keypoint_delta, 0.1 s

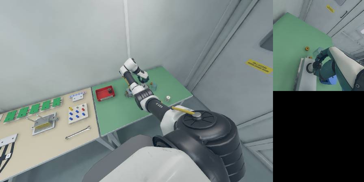R 57 585 605, 0 100 1, 100 0 9, 25, tips 17 27 124, 24 66 125, 6 68 126, -10 43 56, -22 42 51. Base. Head -34 50. Camera 701, 0 77 64, 100 0 0

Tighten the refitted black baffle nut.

R498500499515501502489500493t500499500i499501500m499500500r500500500l500500500 B500500500
